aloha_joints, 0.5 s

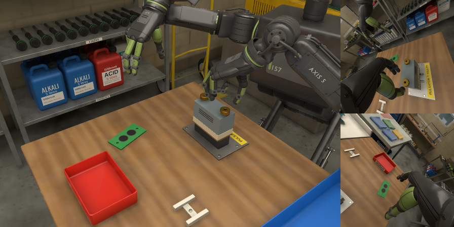R joints 103 58 -64 107 -101 98 -134, 473 -270 1021, 0 0 -100, 100 0 0, 96, tips 15 -12 123, 24 105 124, 6 106 125, -10 40 66, -22 39 59. L joints 89 17 -57 99 89 -85 8, 413 -52 972, 0 0 -100, -27 96 0, 46, tips 15 -16 124, 24 -77 125, 6 -77 126, -10 -40 66, -21 -40 60. Torso joints 248. Base. Camera 1013 278 1416, -61 -52 -60, -65 76 0
[1.546, 0.300, -1.001, 1.731, 1.555, -1.488, 0.131, 0.48, 0.015, -0.016, 0.124, 0.024, -0.077, 0.125, 0.006, -0.077, 0.126, -0.010, -0.040, 0.066, -0.021, -0.040, 0.060, 1.791, 1.013, -1.122, 1.874, -1.758, 1.713, -2.344, 1.00, 0.015, -0.012, 0.123, 0.024, 0.105, 0.124, 0.006, 0.106, 0.125, -0.010, 0.040, 0.066, -0.022, 0.039, 0.059, 0.248, 0.000, 0.000, 0.000]

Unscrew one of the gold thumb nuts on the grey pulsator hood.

[1.525, 0.310, -1.009, 1.753, 1.539, -1.475, 0.136, 0.48, 0.015, -0.016, 0.124, 0.023, -0.077, 0.125, 0.007, -0.077, 0.125, -0.010, -0.040, 0.066, -0.021, -0.040, 0.060, 1.791, 1.013, -1.122, 1.874, -1.758, 1.713, -2.344, 1.00, 0.015, -0.012, 0.123, 0.023, 0.106, 0.124, 0.006, 0.106, 0.125, -0.010, 0.040, 0.067, -0.022, 0.039, 0.059, 0.248, 0.000, 0.000, 0.000]
